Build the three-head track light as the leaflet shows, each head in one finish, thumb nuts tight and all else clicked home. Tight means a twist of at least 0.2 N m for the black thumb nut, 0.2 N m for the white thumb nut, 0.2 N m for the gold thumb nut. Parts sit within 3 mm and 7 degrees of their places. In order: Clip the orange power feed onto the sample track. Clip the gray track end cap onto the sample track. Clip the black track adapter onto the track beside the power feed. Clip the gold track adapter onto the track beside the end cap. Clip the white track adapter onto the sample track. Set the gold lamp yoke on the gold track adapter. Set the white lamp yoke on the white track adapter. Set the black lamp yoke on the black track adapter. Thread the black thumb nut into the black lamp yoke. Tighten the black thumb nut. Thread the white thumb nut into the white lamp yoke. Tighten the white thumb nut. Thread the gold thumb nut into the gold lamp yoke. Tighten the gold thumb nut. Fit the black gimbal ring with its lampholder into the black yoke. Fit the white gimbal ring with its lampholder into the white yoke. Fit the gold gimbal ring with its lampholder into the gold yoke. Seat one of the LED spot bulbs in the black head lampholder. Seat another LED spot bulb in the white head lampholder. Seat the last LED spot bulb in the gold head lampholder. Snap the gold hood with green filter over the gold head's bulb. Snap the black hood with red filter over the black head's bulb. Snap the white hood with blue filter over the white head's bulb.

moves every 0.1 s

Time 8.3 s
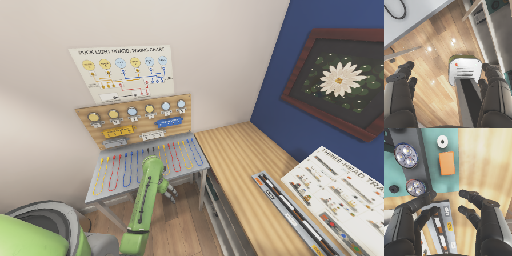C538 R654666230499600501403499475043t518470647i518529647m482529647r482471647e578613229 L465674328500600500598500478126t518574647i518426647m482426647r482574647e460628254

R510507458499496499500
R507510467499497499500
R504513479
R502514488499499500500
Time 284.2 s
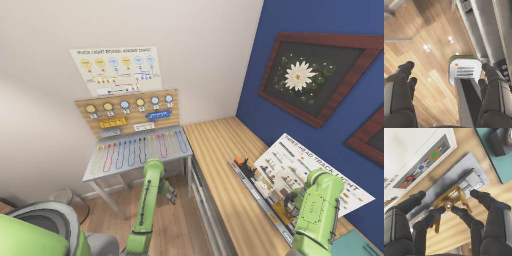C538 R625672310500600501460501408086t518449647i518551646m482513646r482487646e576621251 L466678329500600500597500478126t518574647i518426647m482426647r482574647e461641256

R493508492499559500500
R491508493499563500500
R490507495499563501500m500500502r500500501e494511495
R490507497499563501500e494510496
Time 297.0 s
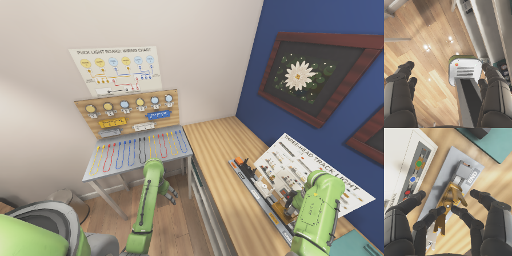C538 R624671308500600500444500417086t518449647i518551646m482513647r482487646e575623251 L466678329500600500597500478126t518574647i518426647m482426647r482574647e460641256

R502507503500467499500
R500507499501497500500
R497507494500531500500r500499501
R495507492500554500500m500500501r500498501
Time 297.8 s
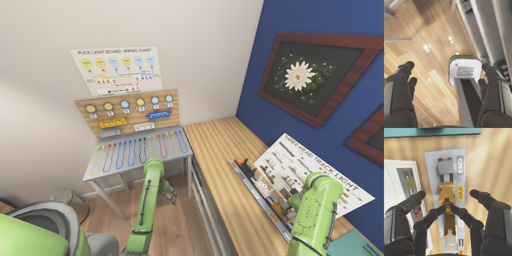C538 R622672307501600501402501481086t518449647i518551646m482512647r482487647e574628250 L466678329500600500597500478126t518574647i518426647m482426647r482574647e461641257

R490508500499562501500
R492506501499553501500
R495501501499535501500
R500499500499505501500m500504498r500501498
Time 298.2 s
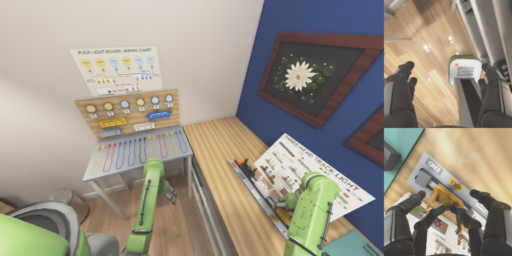C538 R618672307501600501413500550086t518449647i518551646m482511648r482487648e572631249 L466678329500600500597500478126t518574647i518426647m482426647r482574647e461641256

R505499497499470501500m500508498r500499497
R507499496499448500500
R508498497500440500500m500501500r500500499
R508499500500439500500m500497500r500500501
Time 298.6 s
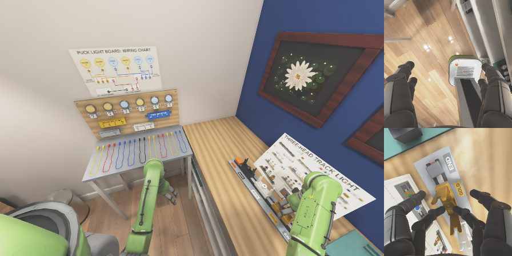C538 R620672306500600500400500491086t518449647i518551646m482517646r482486645e573628249 L465678329500600500597500478126t518574647i518426647m482426647r482574647e460641256

R508499502500439500500r500501501
R507499504500439499500m500497500
R506499506501439499500
R504502506501449500500
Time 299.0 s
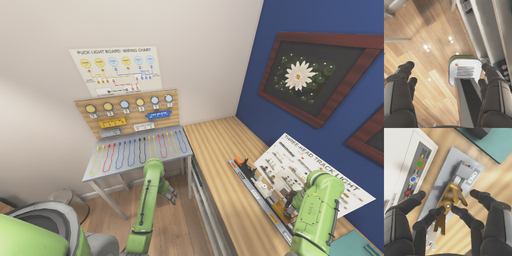C538 R624672308500600500445500417086t518449647i518551646m482513646r482487646e575623251 L466678329500600500597500478126t518574647i518426647m482426647r482574647e460641256

R502507503500468500500
R499508499500498500500
R497507494500531500500m500500501r500499501
R494507492500553500500m500500502r500499502
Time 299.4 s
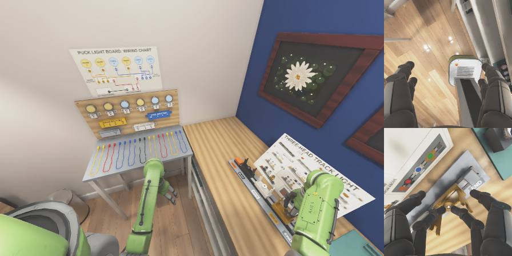C538 R625672309500600500452500412086t518449647i518551646m482513646r482487646e576623252 L466678329500600500597500478126t518574647i518426647m482426647r482574647e461641256

R492507492500561500500m500501503r500498503
R491507493499563500500
R490508496499563501500r500497503
R489508498499563501500m500502502r500496502
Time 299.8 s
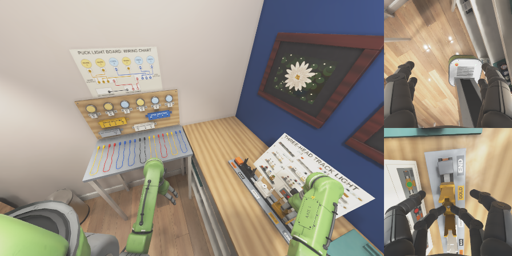C538 R622672307501600501402501481086t518449647i518551646m482512647r482488647e574628250 L466678329500600500597500478126t518574647i518426647m482426647r482574647e461641257

R489508500499562501500
R491505501498553501500
R495500501498535502500m500503499r500499499
R499498500499505501500m500505498r500500497
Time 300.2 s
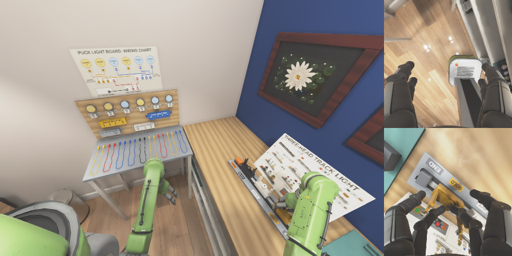C538 R618672307501600500413501550086t518449647i518551646m482512647r482487647e572631249 L466678329500600500597500478126t518574647i518426647m482426647r482574647e460641256

R504498498500470501500m500506498r500499497
R507498496500448500500m500501499r500500499
R508499497500440500500m500498501r500500501
R508499500500439500500r500500502
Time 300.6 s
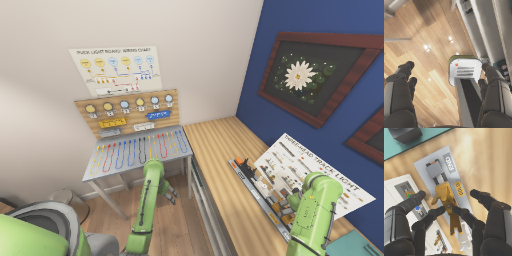C538 R621672306500600500400500491086t518449647i518551646m482515646r482487645e573628249 L466678329500600500597500478126t518574647i518426647m482426647r482574647e460641256

R508499502500439500500
R507499504500439499500
R506499506500439499500
R504502506501449500500
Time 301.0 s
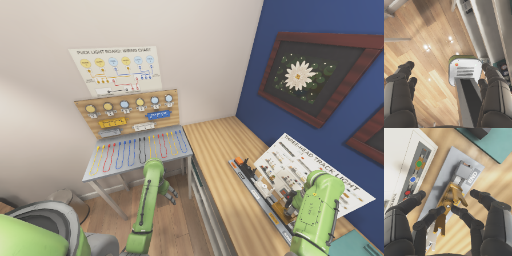C538 R624672308500600499444500417086t518449647i518551646m482513646r482487647e575623251 L466678329500600500597500478126t518574647i518426647m482426647r482574647e460641256

R501507503501467500500
R499508499500497500500
R497507494500531500500r500501500
R495507492500554500500m500500502r500502499
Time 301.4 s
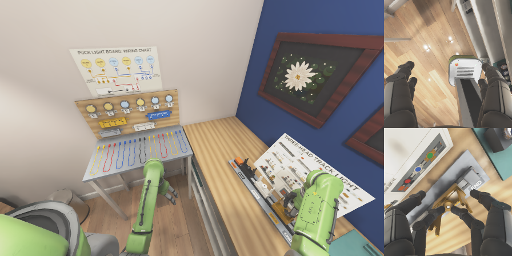C538 R625673309500600500452500412086t518449647i518551646m482513645r482486647e576624252 L466678329500600500597500478126t518574647i518426647m482426647r482574647e461641256

R493507492500562500500m500500503r500503499
R492506494499563500500m500498503r500504499
R491507496499563500500r500505498
R490507498499563500500r500507498
